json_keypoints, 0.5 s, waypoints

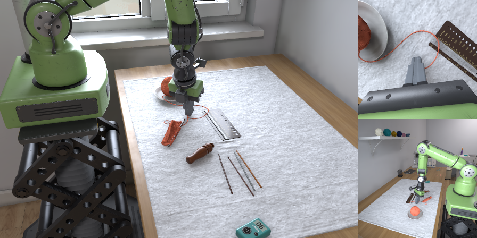R 381 14 20, 17 21 -96, 78 -63 0, 0. Camera 133 -842 584, 20 81 -56, 97 -24 0
{"arm": {"points": [359.7, -11.5, 135.5, 373.0, 20.0, 20.1, 388.5, 7.4, 20.2]}}

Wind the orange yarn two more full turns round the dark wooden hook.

{"arm": {"points": [324.8, -22.7, 183.3, 338.0, 9.4, 68.0, 354.0, -3.5, 68.1]}}
